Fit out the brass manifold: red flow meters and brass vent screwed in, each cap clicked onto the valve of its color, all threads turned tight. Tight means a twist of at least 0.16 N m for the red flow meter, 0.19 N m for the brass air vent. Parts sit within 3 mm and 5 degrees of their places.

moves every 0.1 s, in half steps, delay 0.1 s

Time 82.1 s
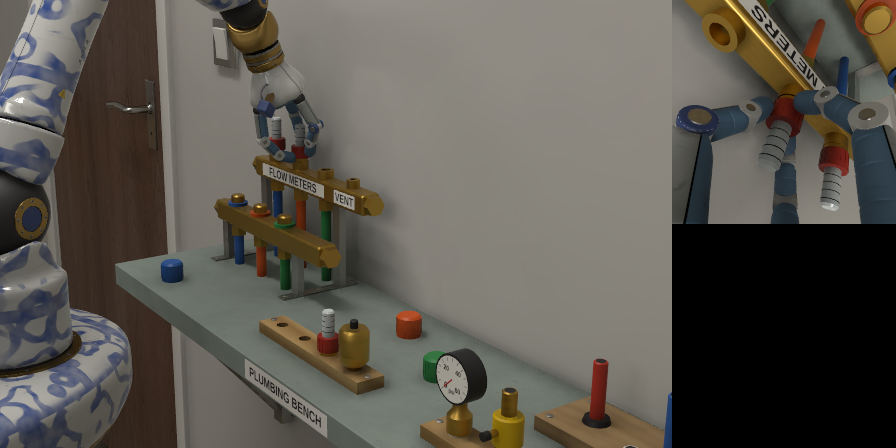C516 R488584650532592521430509570023t500482645i519506645m484511647e428504568

R500500506538602525500
R500500506539604523500
R500500506539604523500t500510496i478498491m518484488
R501502507539602523500
R501502507539602523500i478497490m519484487
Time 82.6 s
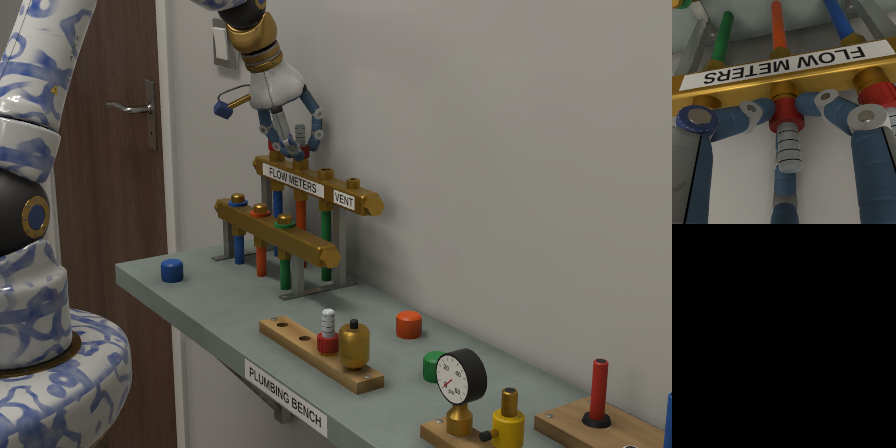C516 R488584649533592520517473595022t500484644i518509646m483512648e424504571

R504504507539602523500e477504514
R506504506539602523500t500509497i480494490m521486486
R506506506539602523500
R507506504539604523500i480493489m520487488
R506506503538602525500
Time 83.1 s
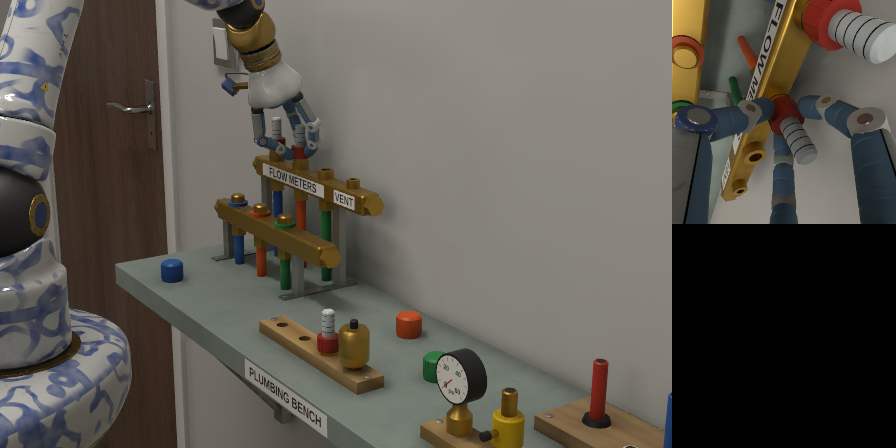C516 R487583650533592521588462528022t500483644i517511647m483510646e419504574

R504506504538602525500
R504506504538604525500i477497488m516485490
R504506504539604523500i475499488m513483491
R504506501535596522500i474503488m511480491
R504506501522562515500t500512495m509477492
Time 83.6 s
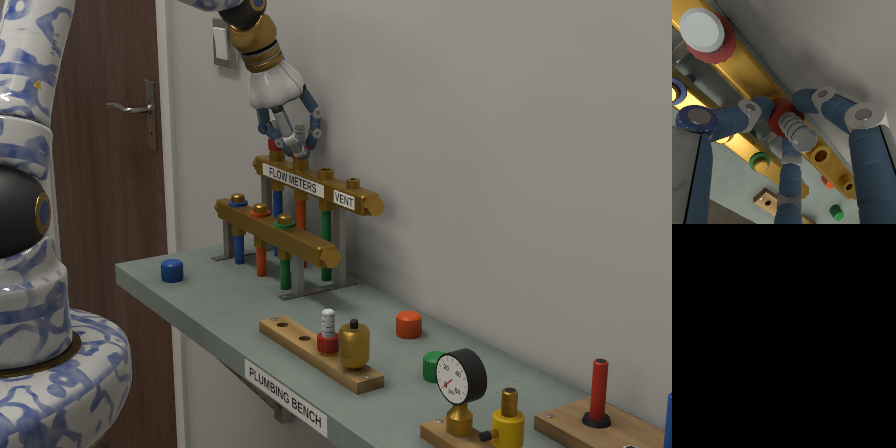C516 R487583650533592521575488435023t500482645i520505646m489516644e414506577

Ri476506490m507474492
R500500500500498500500t501512495m505471492
hold
Rt501514493
Rt501514493i480499490
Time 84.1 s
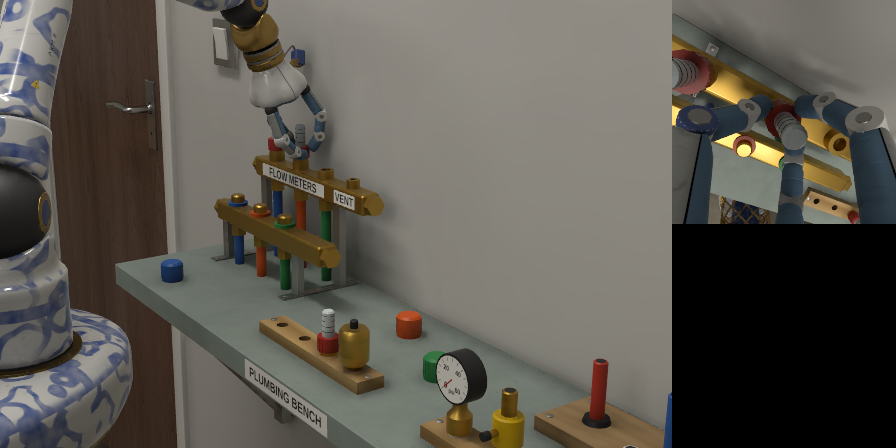C516 R488583650533592520557498418022t500481646i515510646m490517644e413507579

Rt501515493i489491493m504475492
Rt501514494i494492496m506479493
R498500507t500506497i498496498m504492497
R497498508501496499500t500499500i500501500m499500500
R497498508497486497500i500501500m499500500
R498498507492474494500t500498500i501500500m498499500
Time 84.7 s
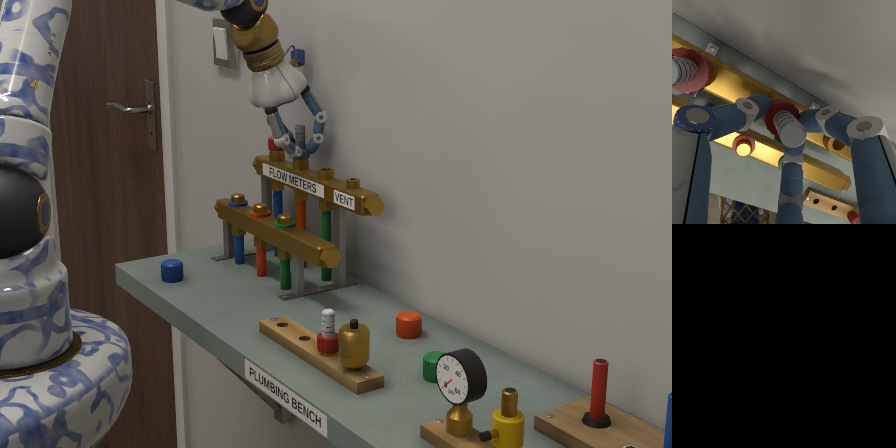C516 R488583650533592521558498418024t500479646i507518643m490517644e413507578

R499500504483454488500t500497500i502499500m498499500
R499500504478432483500t500496500i504499500m498499500
R499502504473422481500t500496500i509501501m494499500
R500500503472420480500i514497502m493499500
R500500500472420480500i513495503m493498501
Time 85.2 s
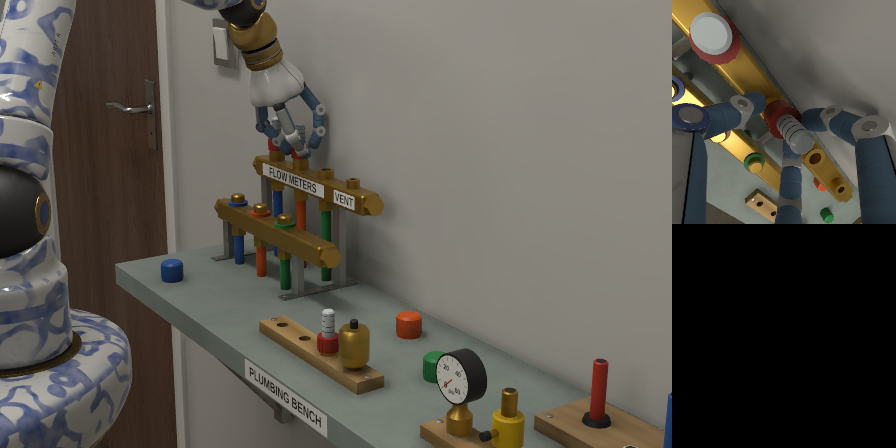C516 R488583651533592521586480454033t500474647i511520644m484518645e415506577

R500500500472420480500i508495502m494496501
R500500500473422481500i503497501m497496501
R500498500472424483500
R501498499479444487500i500499500
Rm501500500
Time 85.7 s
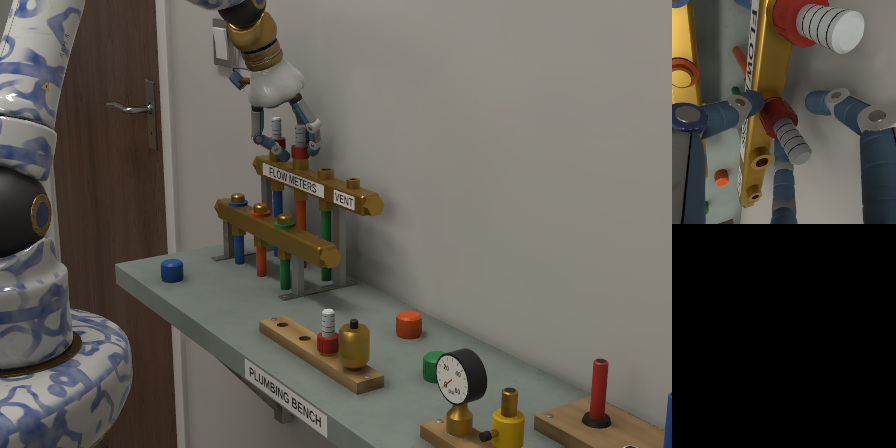C516 R488583651533592521588462529039t500473647i523514646m476514646e419505574

hold
hold
R500506500t500504500i497498500m503498500
R500510500501504501500t500505500i496497500m504498500
R500508500504506501500t500505500m504498500
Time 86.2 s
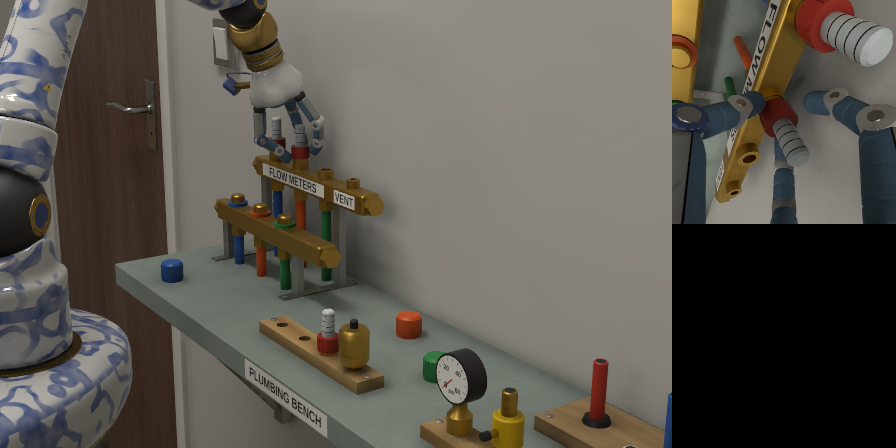C516 R488584651533592521584461539035t500475647i522513646m478513647e420505574

R500502500504510501500t500499500i496498500m504497500
R500502500507522504500i496498500m502499500
R500502500513538510500i496498500m499500500
R500500500522564517500i496497500
R500500500532588522500i496497500
